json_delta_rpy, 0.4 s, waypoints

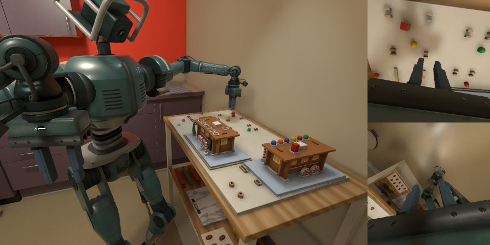R 310 -301 223, 0 0 -100, -76 -65 0, 40. L 262 633 106, 0 -1 -100, 74 -67 0, 23. Base. Camera 660 -399 446, -55 75 -38, 81 59 0

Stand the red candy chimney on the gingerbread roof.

{"right": {"position": {"x": 0.1, "y": 0.1, "z": 0.1}}, "left": {"position": {"x": -16.2, "y": 85.7, "z": -33.7}, "rotation": {"roll": 0.3, "pitch": -0.2, "yaw": -2.0}}, "base": {"forward": -0.1, "left": 0.1, "turn_left": 0.0}}
